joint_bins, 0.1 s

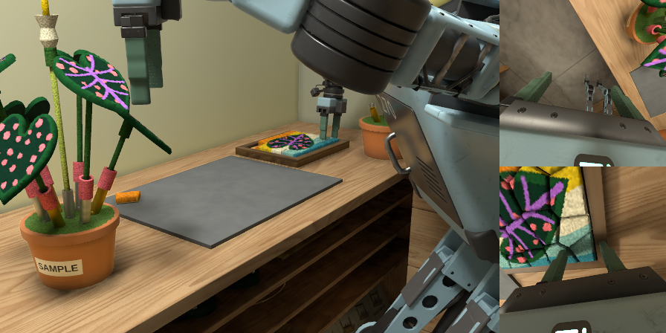R joints 89 118 -110 77 -52 53 -17, 94 -750 46, 10 11 -99, -66 -73 -15, 61. L joints 129 48 -75 90 100 -115 45, 512 305 373, -1 -1 -100, 0 -100 1, 110. Torso joints 411. Base. Camera 412 973 470, -3 -96 -29, -100 4 -2

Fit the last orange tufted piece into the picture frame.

127 129 131 129 128 129 129 142 128 128 128 128 128 128 128 255 128 128 128 128
